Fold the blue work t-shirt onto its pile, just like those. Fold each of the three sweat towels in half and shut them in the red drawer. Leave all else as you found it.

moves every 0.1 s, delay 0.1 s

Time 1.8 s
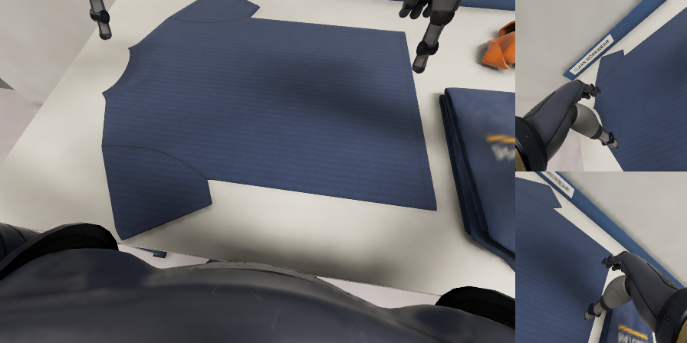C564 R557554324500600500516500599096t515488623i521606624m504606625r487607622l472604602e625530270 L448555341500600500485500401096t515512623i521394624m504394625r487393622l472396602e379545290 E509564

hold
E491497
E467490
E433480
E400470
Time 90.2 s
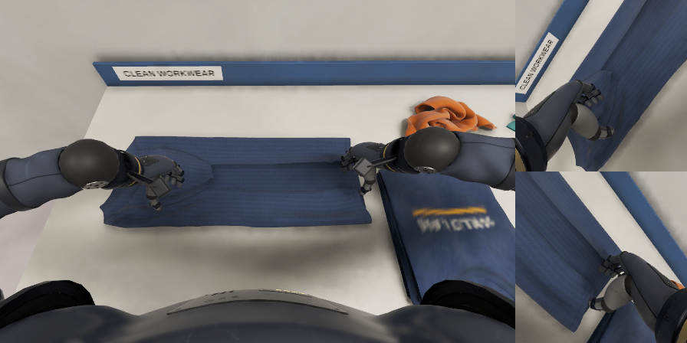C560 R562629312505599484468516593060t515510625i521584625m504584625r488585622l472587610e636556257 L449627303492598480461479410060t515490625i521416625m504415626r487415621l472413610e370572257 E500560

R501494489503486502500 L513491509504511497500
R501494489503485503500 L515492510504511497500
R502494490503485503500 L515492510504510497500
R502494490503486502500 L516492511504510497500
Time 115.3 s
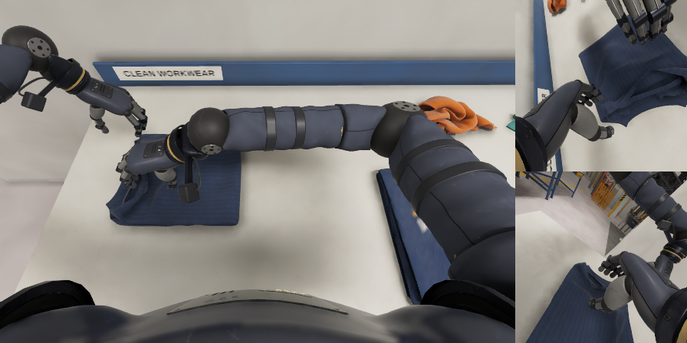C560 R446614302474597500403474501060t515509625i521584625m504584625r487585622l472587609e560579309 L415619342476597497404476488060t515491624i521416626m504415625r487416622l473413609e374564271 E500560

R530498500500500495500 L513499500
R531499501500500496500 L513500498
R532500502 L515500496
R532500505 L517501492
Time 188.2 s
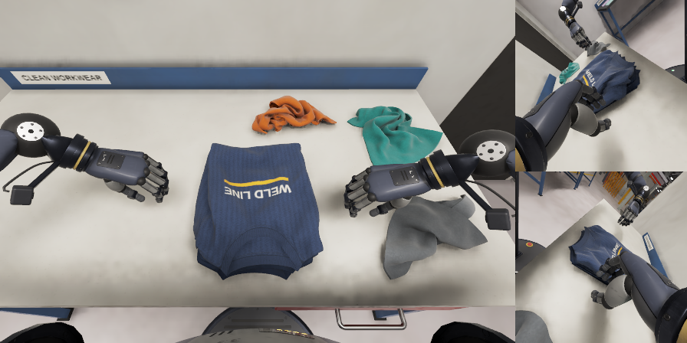C554 R558616300485599501401485502031t515524624i521569625m504569625r487570622l472572610e639554245 L441616309515599500401515501030t515475625i521431625m504430626r488430621l472428610e365560250 E500554

hold
hold
hold
R500501500
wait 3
R501498503500502500500m500501500r500501500 L501498502500498501500t500501500i500499501
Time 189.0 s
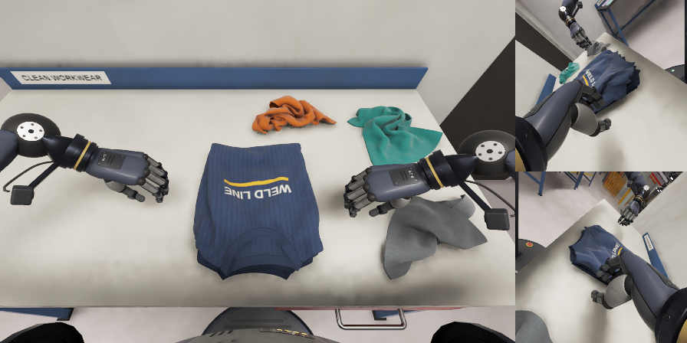C554 R558616300485599501401485502031t515524624i521569625m504569625r487570622l472572610e639554245 L441616309515599500401515501030t515475625i521431625m504430626r488430621l472428610e365560250 E500554

R501496506500504499500t500498500i500502500m500502500r500502500l500502500 L501496504500495501500t500502500i500498501m500498500r500498500l500498500
R502493510499508499500 L502493507500492501500i500498500
R502490513499510498500t500497500i500503500m500503500r500503500l500503500 L503490510499490502500t500503500i500497500m500497500r500497500l500497500
R503488516499512497500 L504488511499488503500
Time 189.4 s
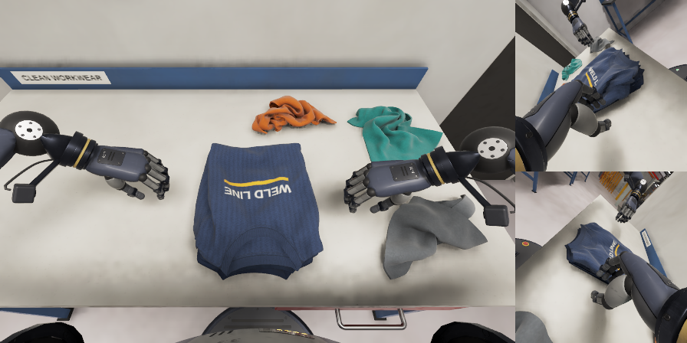C554 R559614304487599501401487511034t515522624i521571625m504571625r487572622l472574610e639554245 L442614312513599501401513492033t515477625i521429626m504429626r488428621l472426610e365559250 E500554

R503487517499513497500t500497500i500503500m500503500r500503500l500503500 L505487512499487503500t500503500i500497500m500498500r500497500l500497500
R503488517499514497500 L504487513499486503500m500498500
R503487518499514497500t500497500i500503500m500503500r500503500l500503500 L504487513500486503500t500503500i500498500m500497500r500497500l501497500
R503487518499513498500 L504487512500487503500i500498500e501495506
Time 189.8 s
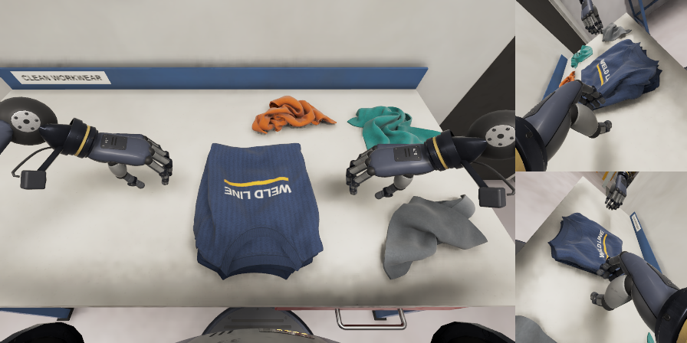C554 R561609311492600501405492530040t515520624i521574625m504574625r487575622l472577610e639553246 L443609317508600501404508472039t515480625i521426626m504426626r488425621l472423610e366559252 E500554

R503487518499513497500t500497500i500503500m500503500r500503500l501503500 L504487512499487503500t500503500i500497500m500497500r500497500l500497500e501495507
R504488518500514497500 L505487512499486503500t500503500e503497510
R504488517500514497500t500497500i500503500m500503500r500503500l500503500e498493507 L505488512499486503500t500503500i500497500m500498500r500497500l500497500e503499511
R503488516499513497500r500502500 L504489512499488502500m500498500e502498509
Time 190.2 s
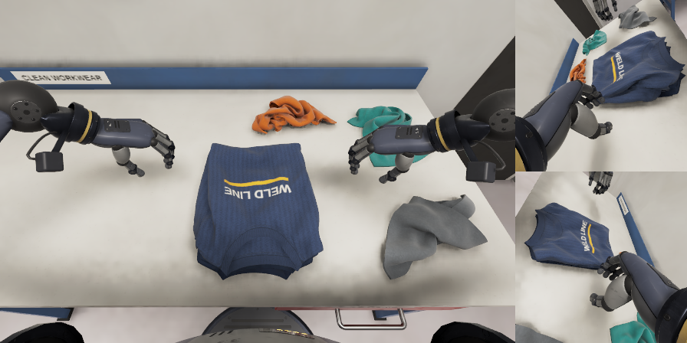C555 R562604318495600501412495547045t515517624i521577625m504577625r487578622l473580610e638552249 L445604322504600501411504455045t515483625i521423626m504423626r488423621l472420610e366557255 E500554

R503488515499511497500t500498500 L503489511500489502500t500502500i500498500r500498500
R502492511499508498500 L502492508500491502500
R501495507500506499500 L502495505499494501500
L501497502
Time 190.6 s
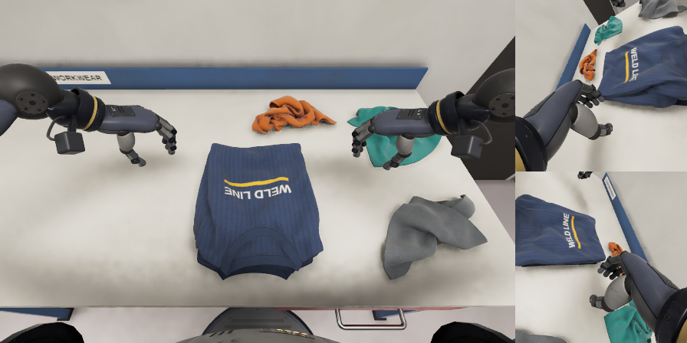C555 R564599325500600500421500562049t515515624i521579625m504579625r487579622l472582610e637549253 L446599327500600500420500440049t515485625i521421626m504421626r488420621l473419610e368556260 E500554

R500499501
hold
hold
hold
B500500504
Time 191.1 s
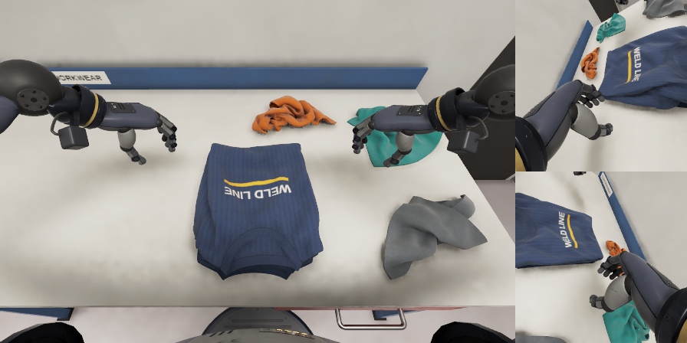C555 R564599326500600500422500563049t515515624i521579625m504579625r487579622l472582610e637549253 L446599327500600500421500439050t515485625i521421626m504421626r488420621l473419610e368556260 E500554

B499500510
B499500517
B499500524
L499500500 B498500531
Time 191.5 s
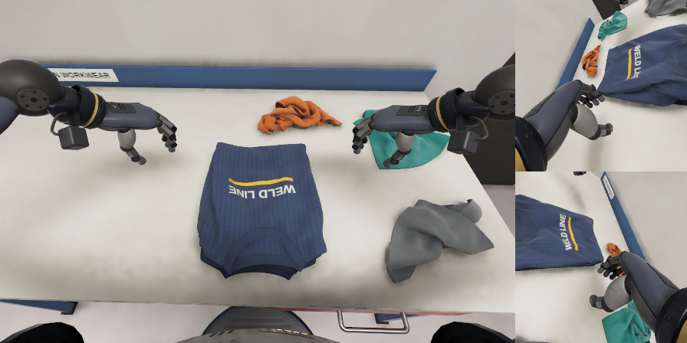C554 R564599326500600500422499563049t515515624i521579625m504579625r487579622l472582610e637549252 L446599327500600500421500439050t515485625i521421626m504421626r488420621l473419610e368556262 E500554

R499500500 L499500500 B497500538
B497500544
B497500549
B496500554
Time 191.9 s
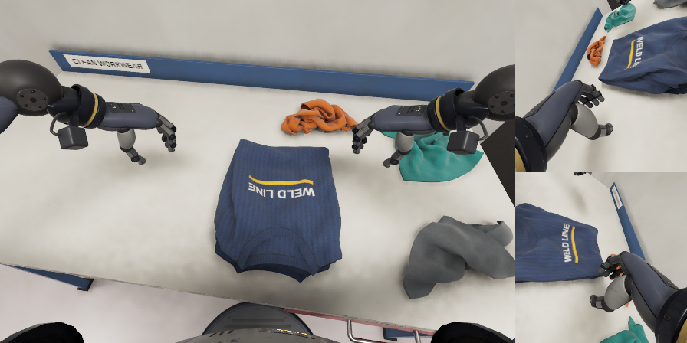C554 R564599325500600500422499563049t515515624i521579625m504579625r487579622l472582610e637549253 L446599327500600500421500439050t515485625i521421626m504421626r488420621l473419610e368556260 E500554

R499500501 L499500500 B496500560
L499500499501499500500 B496500565
B495500569
B494500573
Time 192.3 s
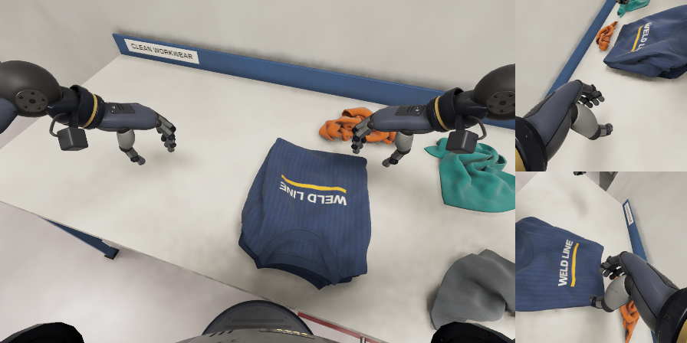C555 R563599326500600500422500563049t515515624i521579625m504579625r487579622l472582610e637549253 L446599327500600501421501439050t515485625i521421626m504421626r488420621l473419610e368556259 E500554

B495500576
B495500579
B494500581
B494500583
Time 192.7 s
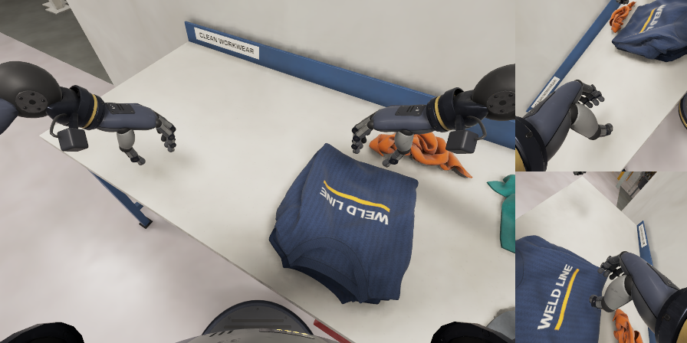C555 R563599326500600500422500563049t515515624i521579625m504579625r487579622l472582610e637549253 L446599327500600500421501439050t515485625i521421626m504421626r488420621l473419610e368556259 E500554

B494500584
B494500584
B494500584
B495500584
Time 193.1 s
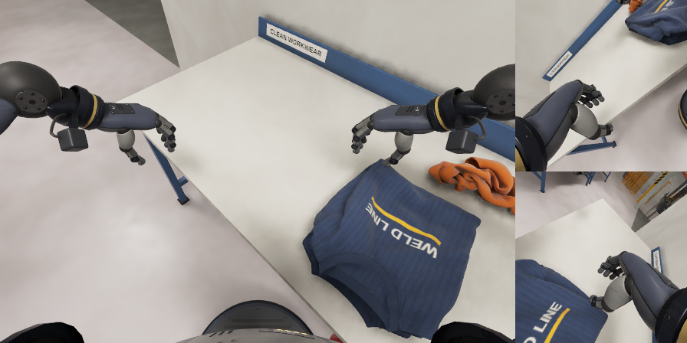C555 R563599326500600500422500563049t515515624i521579625m504579625r487579622l472582610e637549253 L446599327500600501421501439050t515485625i521421626m504421626r488420621l473419610e368556259 E500554

B495500582
B494500580
B494500578
L500499499 B495500575
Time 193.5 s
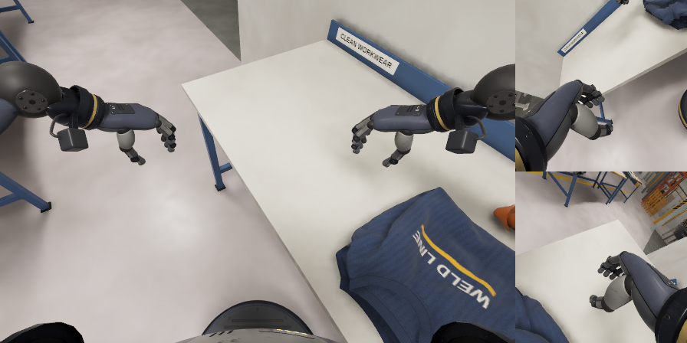C555 R563599326500600500422500563049t515515624i521579625m504579625r487579622l472582610e637549253 L446599327500600500421501439050t515485625i521421626m504421626r488420621l473419610e368556259 E500554

B495500571
B495500566
B495500562
B496500557
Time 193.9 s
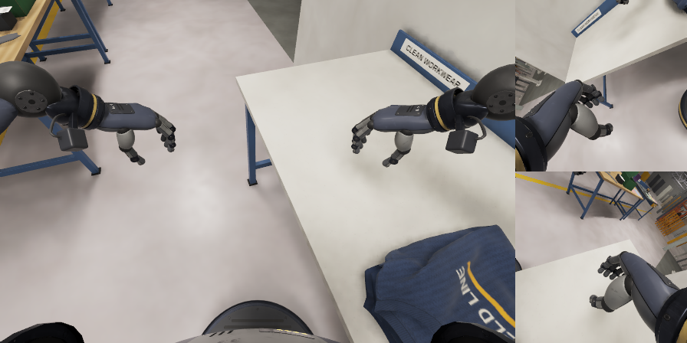C555 R563599326500600500422500563049t515515624i521579625m504579625r487579622l472582610e637549253 L446599327500600500421501439050t515485625i521421626m504421626r488420621l473419610e368556259 E500554

B496500551
L501500500 B497500545
B497500539
R501500499 B498500532
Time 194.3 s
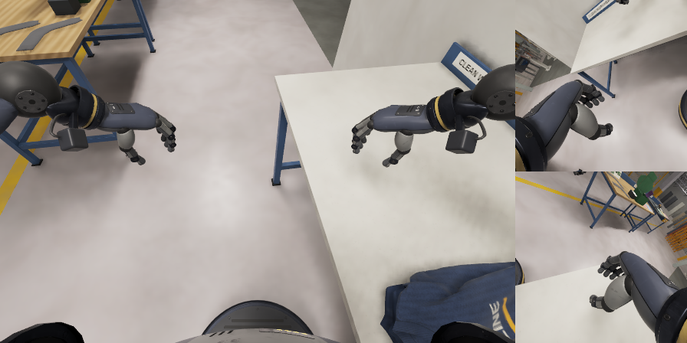C554 R563599326500600500422500563049t515515624i521579625m504579625r487579622l472582610e638549251 L446599327500600501421501439050t515485625i521421626m504421626r488420621l473419610e369556262 E500554

L501500500 B498500525
B498500518
R501500500 B499500512
L501500501 B499500505
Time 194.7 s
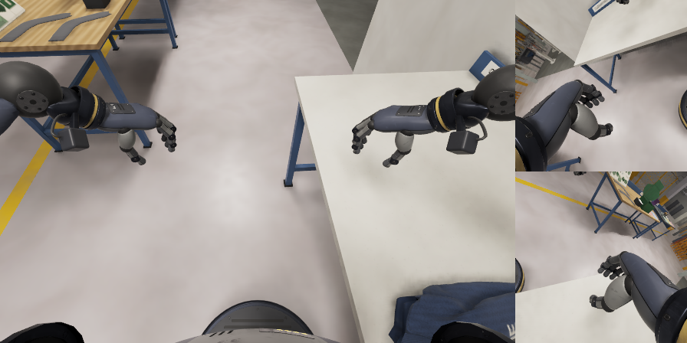C554 R564599325500600500422500563049t515515624i521579625m504579625r487579622l472582610e637549253 L446599327500600501421501439050t515485625i521421626m504421626r488420621l473419610e368556260 E500554

L501500501 B494500501
R501500500 B483500499
L500498497500501501500 B470500500
L500497495 B458500501
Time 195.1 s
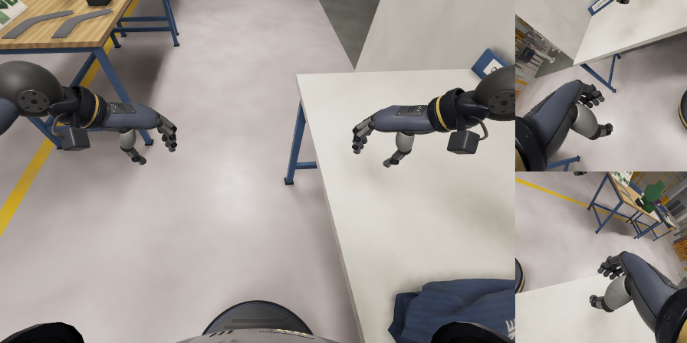C555 R564599325500600500422500563049t515515624i521579625m504579625r487579622l472582610e637549253 L446599327500600500421500439050t515485625i521421626m504421626r488420621l473419610e368556260 E500554

B449500502
B442500502
B439500502
B438500501
